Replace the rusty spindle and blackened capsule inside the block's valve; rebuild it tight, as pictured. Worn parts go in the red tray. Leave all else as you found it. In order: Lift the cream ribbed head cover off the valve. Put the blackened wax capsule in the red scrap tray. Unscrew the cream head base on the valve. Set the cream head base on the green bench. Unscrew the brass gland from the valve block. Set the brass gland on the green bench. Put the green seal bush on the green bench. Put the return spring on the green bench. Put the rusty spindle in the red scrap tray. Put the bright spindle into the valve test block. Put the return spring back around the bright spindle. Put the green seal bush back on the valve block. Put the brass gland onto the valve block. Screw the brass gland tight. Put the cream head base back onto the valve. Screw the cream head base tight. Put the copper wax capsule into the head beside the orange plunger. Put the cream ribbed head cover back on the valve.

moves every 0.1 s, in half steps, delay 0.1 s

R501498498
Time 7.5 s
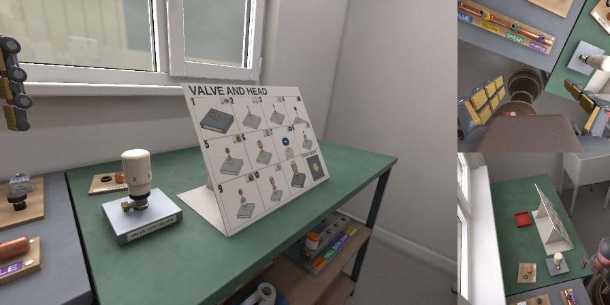C518 R441517290500600500545500589132e493373237

B499497500
R503496499 B496489500
B493478500
B489467500
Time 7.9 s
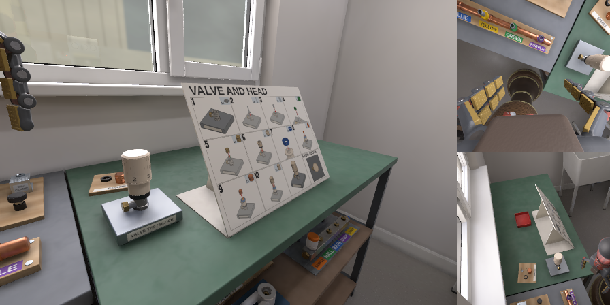C518 R443517291501600500545499589132e494373238

B486458500
B483452500
B483448500
R499498497 B483448500
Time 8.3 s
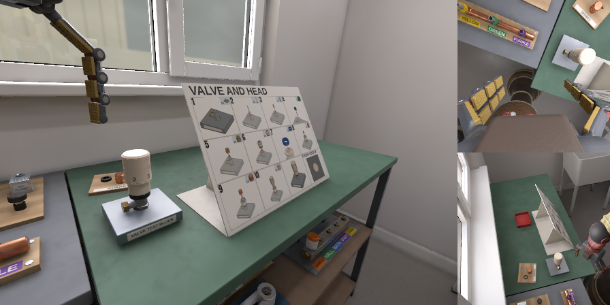C518 R457517305500600500545500589132e506373250

B483450500
B484455500
B487463500
B491473500
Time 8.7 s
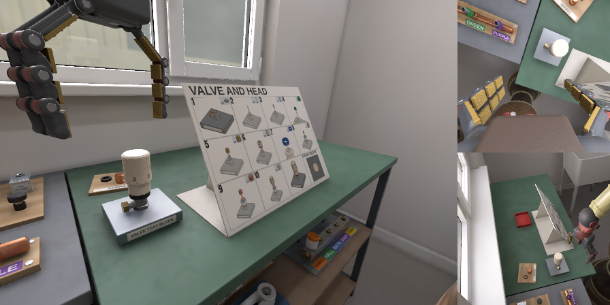C518 R471517319500600500545500589132e521373265

B495484499
hold
hold
hold
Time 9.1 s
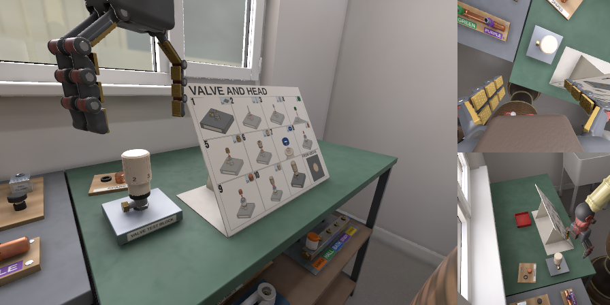C518 R475517323500600500545500589132e526373271

hold
hold
R495496511500500500460
R482498524500500500460
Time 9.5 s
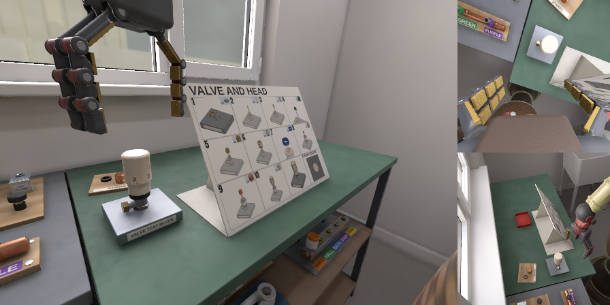C518 R475517323500600500545500589132e527373271

R470498545500500500460
R464498561
R462496570
R465498568502500501460
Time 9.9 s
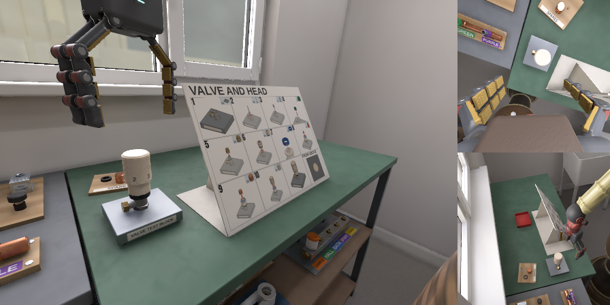C518 R469517333500600499545500589128e522376276

R475498552502500501460
R484498532502500501460
R491496514502500501460
hold
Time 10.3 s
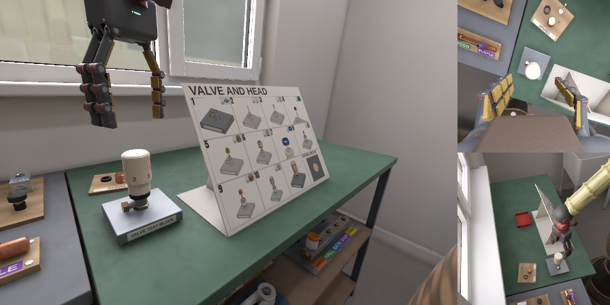C518 R464518343500600499545500589099e518380283

R501496498
hold
hold
hold
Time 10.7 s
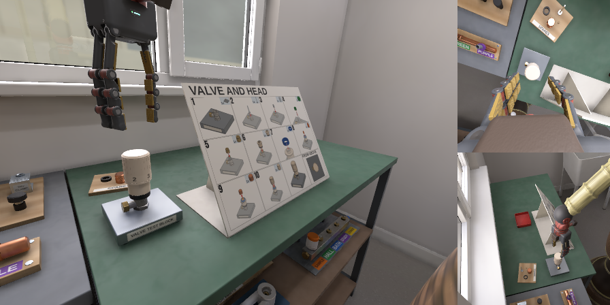C518 R463518343500600500545500589068e517380283

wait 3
R502494496
R503492495
hold
R502496496
R501498498
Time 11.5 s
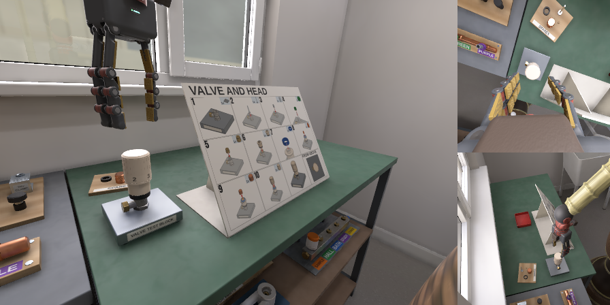C518 R463517343500600500545500589068e518380283

hold
R501504498
R499518497
R498534495
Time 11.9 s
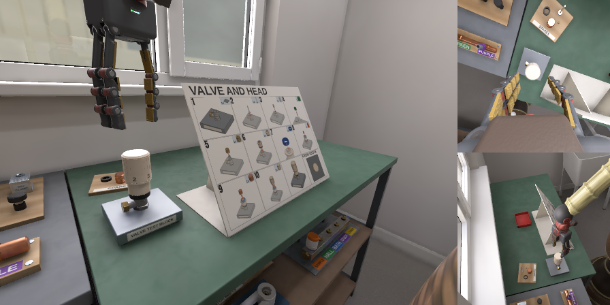C518 R463518343500600500545500589068e517380283

R498544495
R500546496
R499546497
R501544498
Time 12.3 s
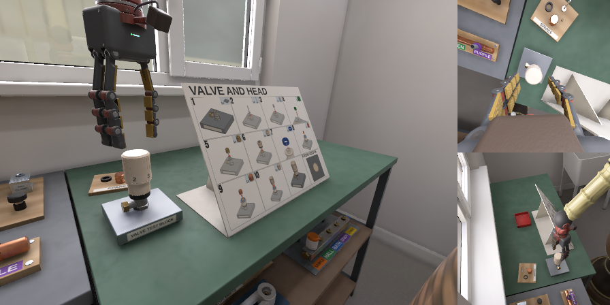C518 R463526343501600500545500589068e514384286

R501546498
R501542498
R502534496
R502524496501500503467
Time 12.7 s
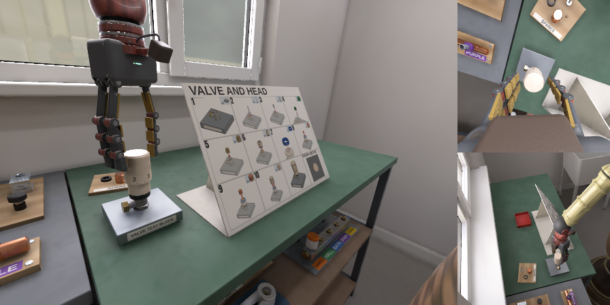C518 R463535343500600500545500589068e511389290

R501512498
R503504499500500500500
hold
R501498498
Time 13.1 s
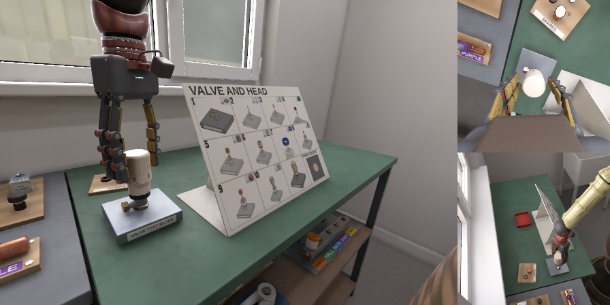C518 R463540343499600500545500589068e510391292

hold
hold
hold
hold
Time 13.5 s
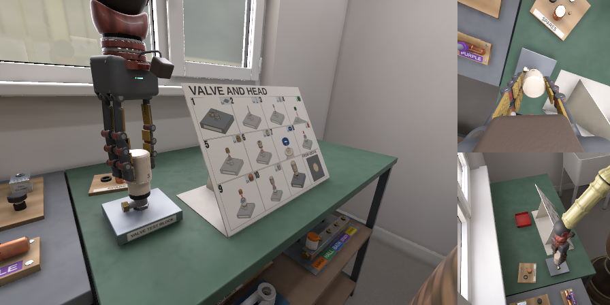C518 R463540343500600500545500589046e509391292

R501492498
R501486498
R501478498
R502472496
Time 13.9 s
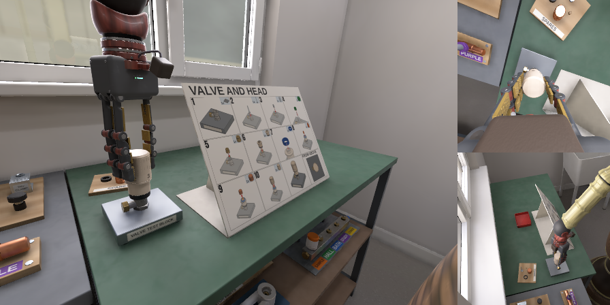C518 R463540343500600500545500589046e509391292

hold
R501494498
hold
hold
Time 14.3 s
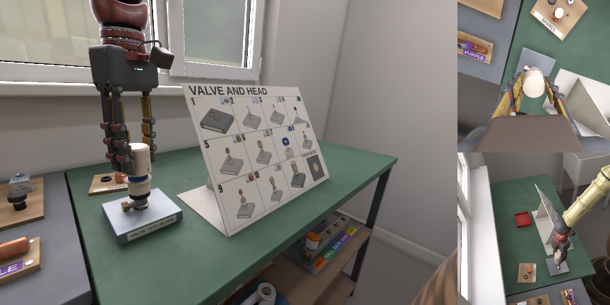C518 R463537342500600500545500589046e510389290

hold
R502480496
R502466496
R501448498
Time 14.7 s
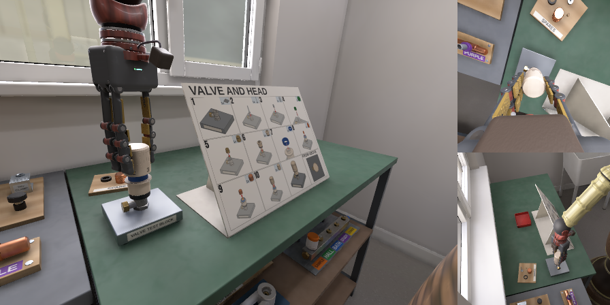C518 R463537343500600500545500589046e511389290

R504442495
R514446489
R529462476
R555484455
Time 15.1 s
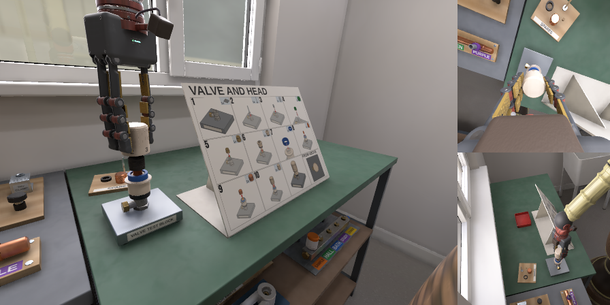C518 R464526342500600500545500589046e515383286

R573500440500502500500
R584524431
R580540434
R569564444499502497500
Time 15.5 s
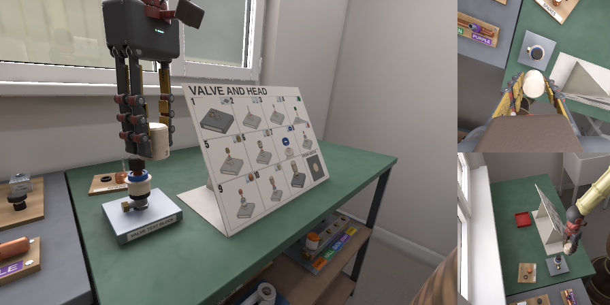C518 R475525333499600500546500589046e523378279

R556580456
R543596465
R530602474500502500500
R518600484
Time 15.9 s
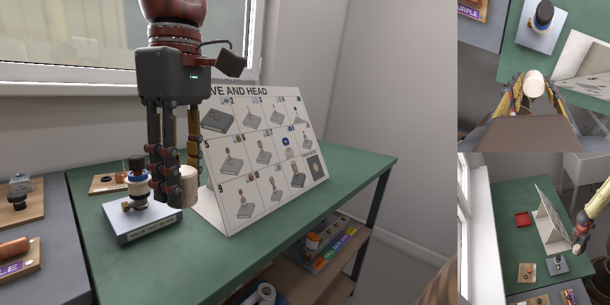C518 R488539323500600500546500589046e522382282

R511590492
R506560496
R503532499501500503511
R501510498
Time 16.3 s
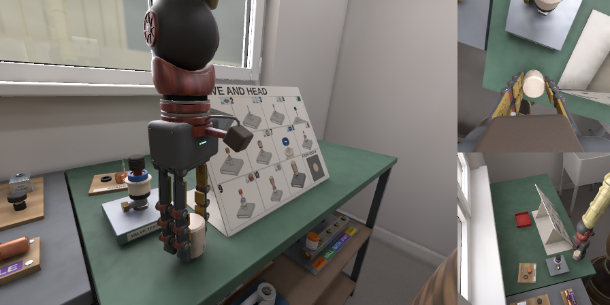C518 R491561320501600500547500588046e515394291

R502502496
R501498498
hold
hold
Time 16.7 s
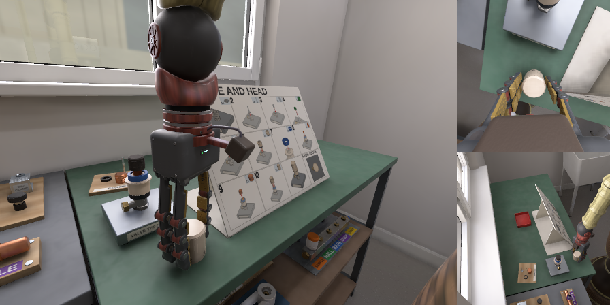C518 R491563320500600500547500588057e515395292

hold
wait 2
R501482498
R501464498
R501438498
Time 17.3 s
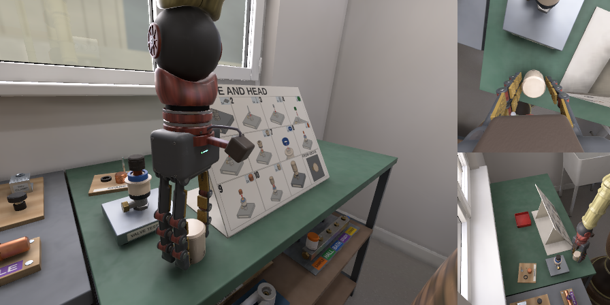C518 R491562320500600500547500588057e515394292

R501420498500500500489
R494400504
R483394512
R466400526
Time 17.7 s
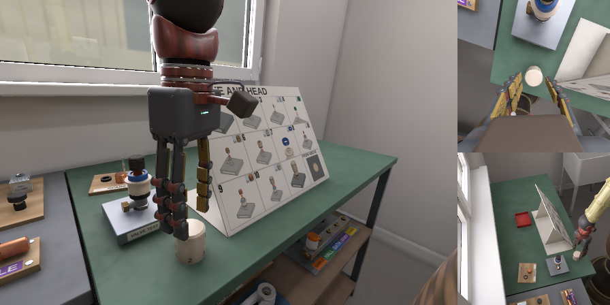C518 R491547321499600500547500588057e521384283

R450416540
R431438556
R421460564
R415480566
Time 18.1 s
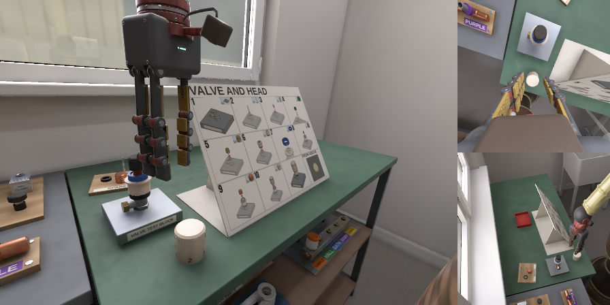C518 R481530328499600500547500588046e524378279

R422490562
R439496549
R460496532502500501500
R481496513
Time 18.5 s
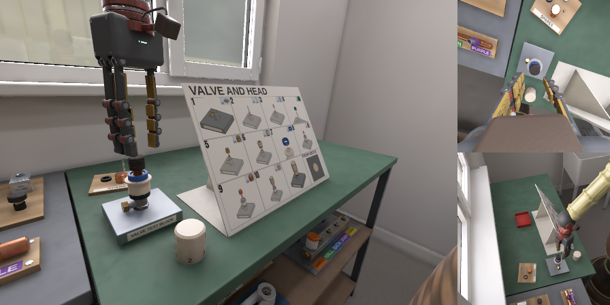C518 R465528341500600499547500588046e515384286

R495496502
hold
hold
hold
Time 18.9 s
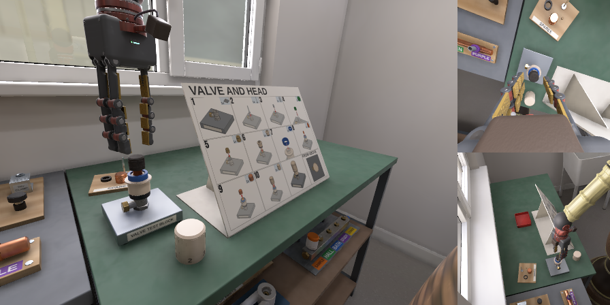C518 R463528343500600500547500588046e514385287

hold
hold
R501512498
R502528496
R502536496
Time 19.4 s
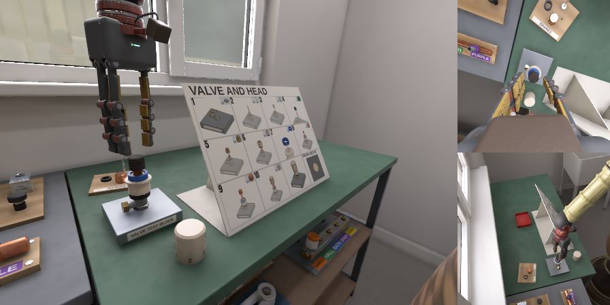C518 R463529343500600500547500588046e514385287

R501528498500500500470
R501516498
R504506497
R504500497
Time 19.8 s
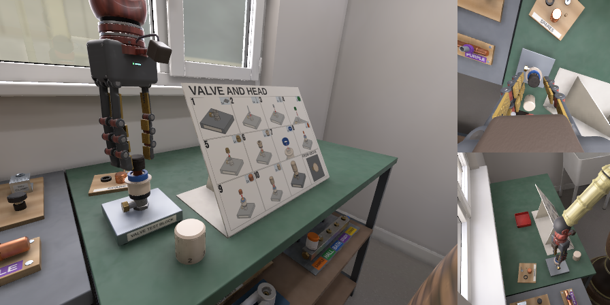C518 R462535343500600500547500588046e511389290

hold
hold
hold
hold
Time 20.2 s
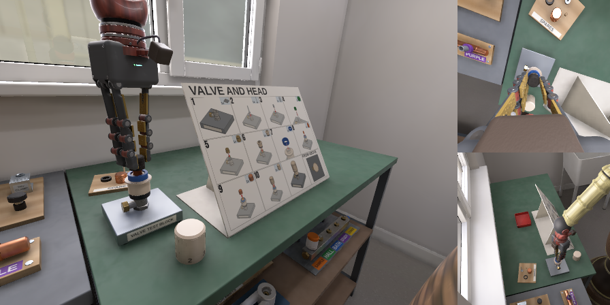C518 R463535343500600500547500588027e511389290

hold
hold
R501482498
R501468503
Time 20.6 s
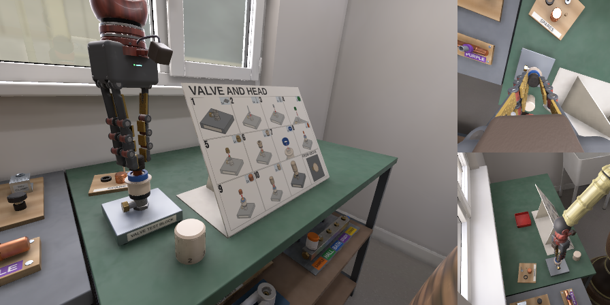C518 R463535343500600500547500588026e511389290

R500470522
R502486547500498500500
R509498579500496500500
R518500602500494500500
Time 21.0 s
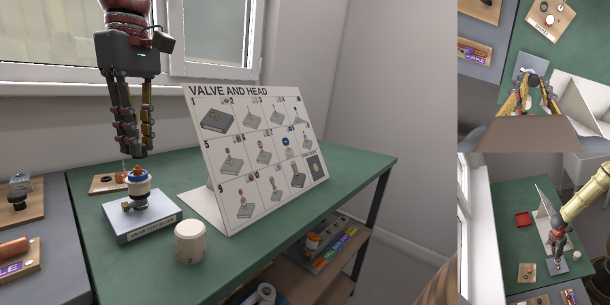C518 R463531349500600500546500589026e512388291

R532498610502494501500
R541498608502494501500
R551498602502492501500
R556498600503492499500
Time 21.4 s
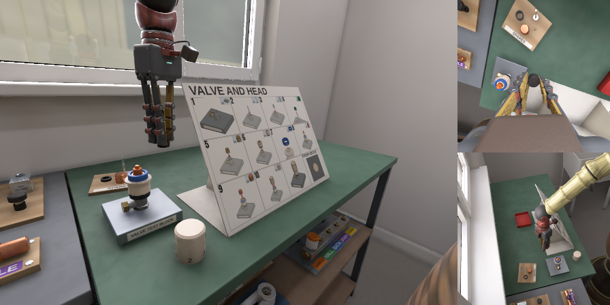C518 R469532371500600499543501590026e514395302

R563500596503494499500
R567500592503494499500
R571500589502494501500
R574502586503494499500
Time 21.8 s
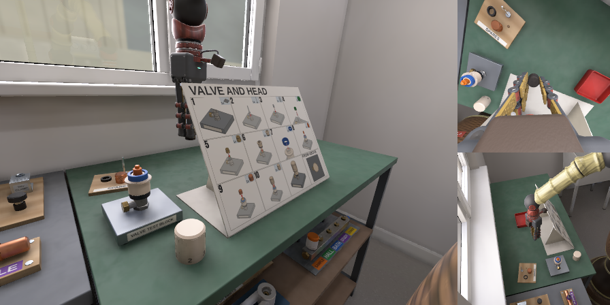C518 R482533391500600499538501592026e519401313

R577504585503494499500
R578506582503494499500
R579508580502494501500
R582508579502492501500
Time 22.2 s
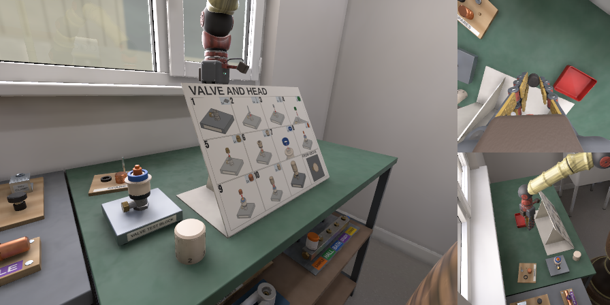C518 R497535409500600499534501594026e527409323

R585512578503492499500
R586516576503494499500
R585520572501494498500
R582526570503494499500
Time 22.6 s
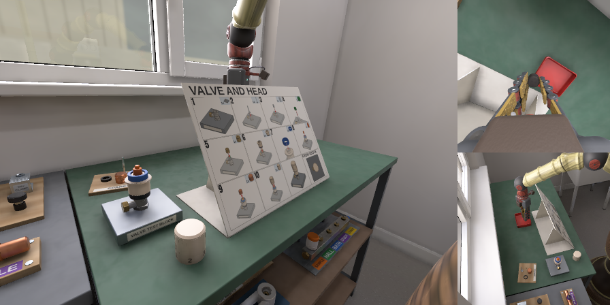C518 R514538426499600499529501596026e535419333

R575534562503494499500
R564540551503494499500
R544542532
R524536516502496501500
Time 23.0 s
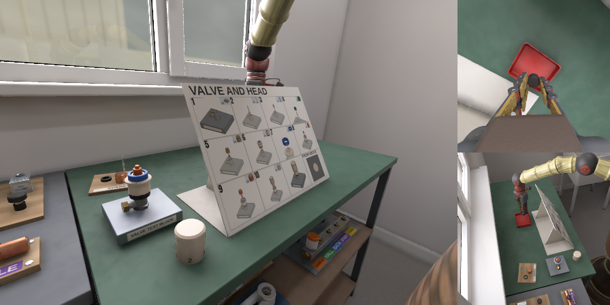C518 R529546439500600499525501597026e542433342

R509522504
hold
hold
hold
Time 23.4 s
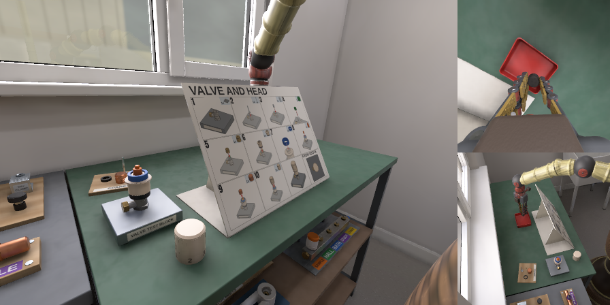C518 R530550440500600500524500597026e544439344

R500496496
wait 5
R500494496
hold
hold
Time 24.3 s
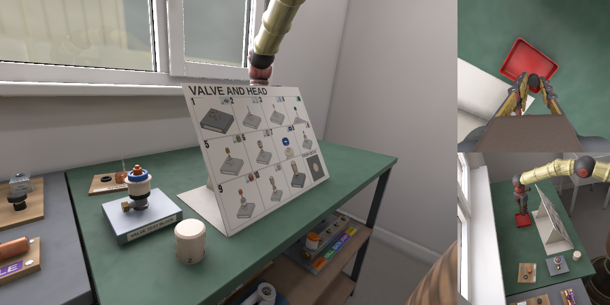C518 R530550440500600500524500597026e544438344

hold
R488506497
R478518496
R480536495
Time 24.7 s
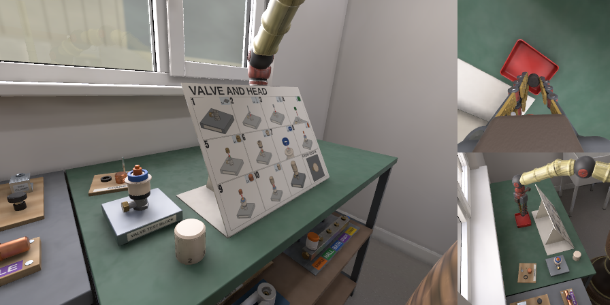C518 R529551440499600500524500597026e543439344

R495546497
R502542496
R504528497500500500511
R502510496
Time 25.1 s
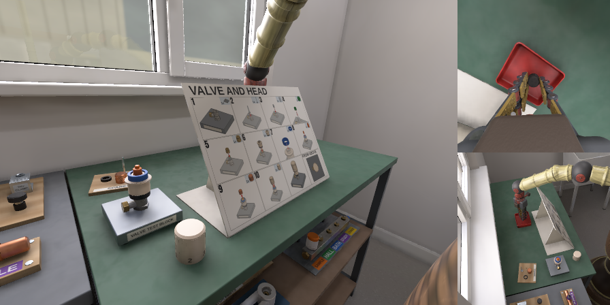C518 R527560440500600500524501597026e542445345

R500502496
hold
hold
hold
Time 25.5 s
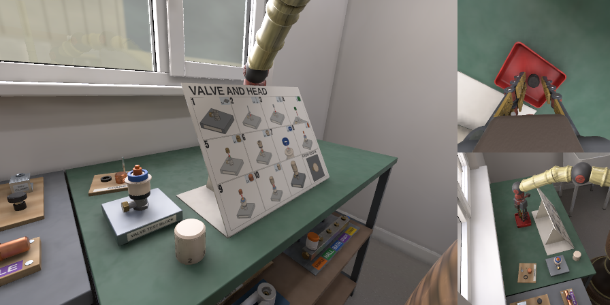C518 R527562440500600499524501597037e542447346

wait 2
R502470496
R500444496502504501529
R492422489503518499500
R481422475500538500500
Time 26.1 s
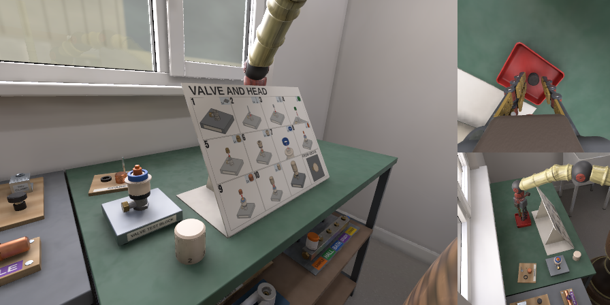C518 R527557440500600500525500597037e542443345

R459426461500562500500
R441434447500580500500
R425446433498588499500
R420456426498590499500
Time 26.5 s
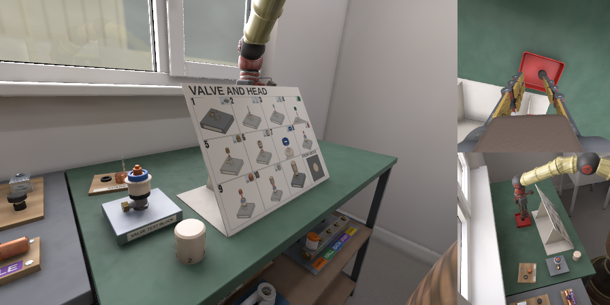C518 R519543433500600501560499580049e538428339

R415464422497592501500
R414472419499592502500
R414476419499592502500
R413482418497592501500
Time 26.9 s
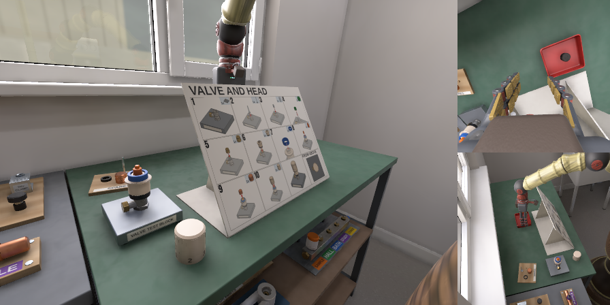C518 R503536418500600501596500529066e530415329

R412484420497592501500
R412488420500592500500
R413488418500592500500
R418490412499592502500
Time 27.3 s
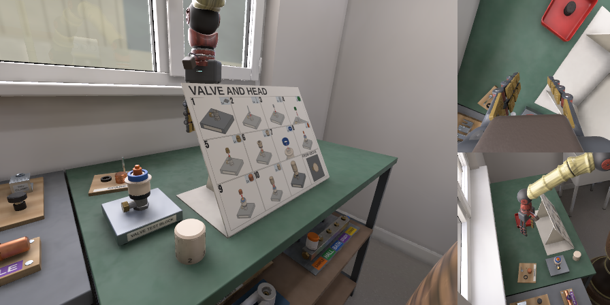C518 R485534402500600501594500465066e521408320

R424492408499592502500
R431492403499592502500
R442496395499590502500
R452496391499590502500
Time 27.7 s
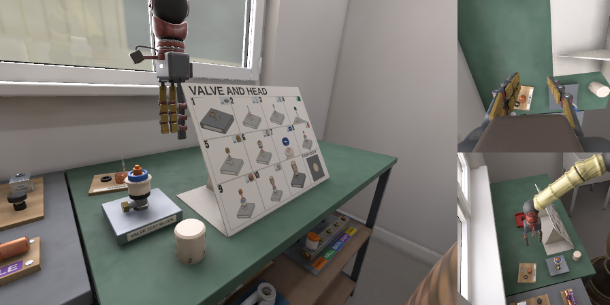C518 R469533384500600501554500416066e514402310

R468496385497592501500
R481494382497592501500
R494496382498592499500
R504496389500588500500
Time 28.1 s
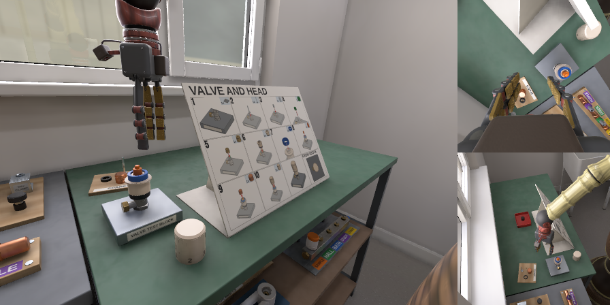C518 R461533361500600500493500400066e511394298

R509498411500574500500
R511498441499554502500
R508498470497530501500
hold
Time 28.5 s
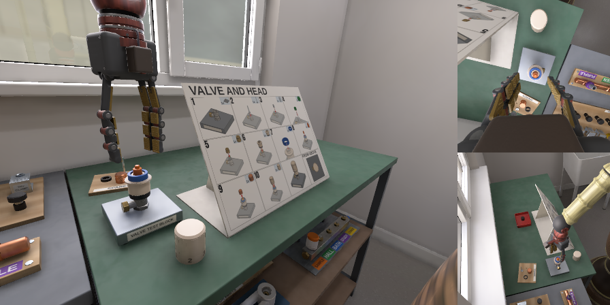C518 R462532343500600501444501417066e512388288

R500496500
hold
R501496498500500500500
hold
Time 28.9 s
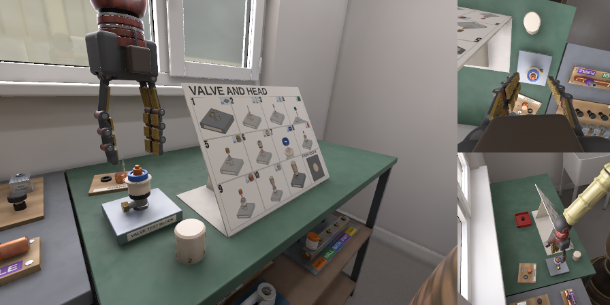C518 R462533342500600500440500420066e513388288

hold
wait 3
R502498501
hold
hold
